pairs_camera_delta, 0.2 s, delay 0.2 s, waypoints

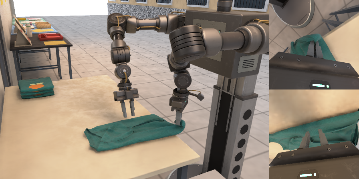R -27 120 1163, 15 99 3, 91 -15 39, 30. L 199 147 1094, -1 93 36, -42 32 -85, 3. Base. Camera 583, 1 -93 -36

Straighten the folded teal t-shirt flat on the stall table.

R: position x=-10 y=+25 z=-5 rotation rx=+0.0 ry=+0.1 rz=+0.2 | L: position x=-1 y=-1 z=+0 rotation rx=+0.0 ry=-0.4 rz=-0.3 grip=-3 | base forward=+0 left=+0 turn_left=+0.0
